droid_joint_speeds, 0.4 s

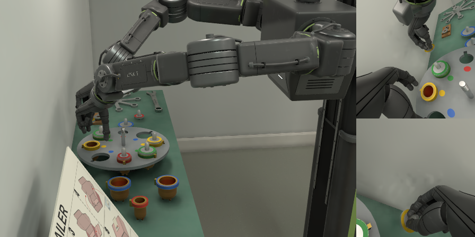R joints 97 25 -119 83 59 -62 95, 636 -139 875, 0 0 -100, 94 -35 0, 3, tips 13 32 105, 20 46 105, 5 49 106, -8 34 51, -18 33 46. L joints 96 26 -112 82 91 -35 11, 607 34 898, 0 0 -100, -68 73 0, 63, tips 13 -2 105, 20 -77 105, 5 -77 105, -8 -35 53, -18 -33 48. Torso joints 687. Base. Camera 539 1175 1419, -12 -91 -39, -99 13 1

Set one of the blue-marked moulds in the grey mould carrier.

[0.06, -0.34, 0.07, -0.07, 0.12, 0.17, -0.35, 1.00, 0.000, 0.000, 0.000, 0.000, 0.000, 0.000, 0.000, 0.000, 0.000, 0.000, 0.000, -0.003, -0.001, 0.001, -0.004, 0.08, 0.63, -0.07, 0.47, 0.10, 0.01, -0.37, 0.19, 0.000, 0.000, 0.000, 0.000, 0.000, 0.000, 0.000, 0.000, 0.000, 0.000, 0.000, 0.004, 0.002, 0.000, 0.002, -0.004, 0.000, 0.000, 0.000]
